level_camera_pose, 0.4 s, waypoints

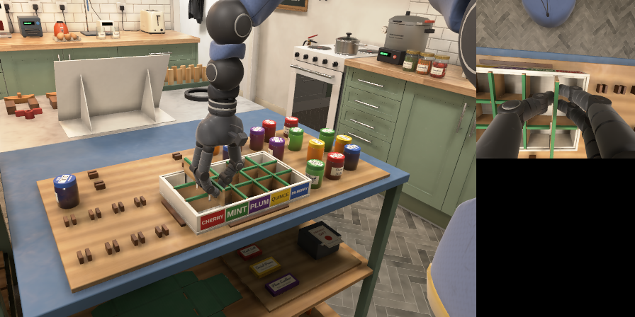R -31 424 738, -5 100 -3, -83 -6 -56, 0, tips 0 -11 176, 15 11 178, -15 10 178. Base. Camera 525, 2 43 90, 100 -5 0
R492606435495600497417494444000t500500500i500500500m500500500 B500500500

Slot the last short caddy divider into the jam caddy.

R492607434495600497417494444000t500527485i500476488m500474487
